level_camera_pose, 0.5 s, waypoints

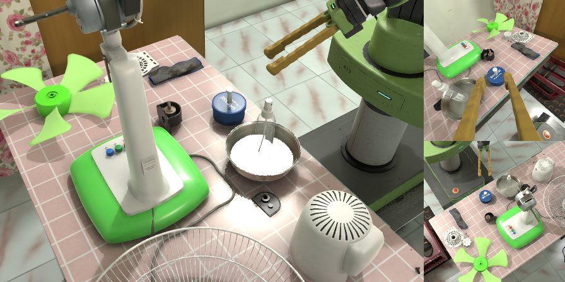R 124 489 701, -76 65 0, -1 0 100, 40. Camera 643, 0 72 69, 100 0 0
R531622425424565500499500600040

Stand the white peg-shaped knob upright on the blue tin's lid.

done
